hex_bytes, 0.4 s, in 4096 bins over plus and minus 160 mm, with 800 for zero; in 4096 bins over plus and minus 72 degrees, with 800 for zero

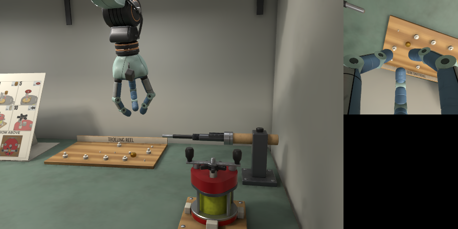R -104 138 769, 5 98 17, -92 -2 38, 29, tips 0 -22 146, 19 11 147, -20 11 147. Base. Camera 309, 0 20 98, 100 3 0

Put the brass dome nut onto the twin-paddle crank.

6869B7BF282D8FA8CCCCE800800800800800800800800800800800800
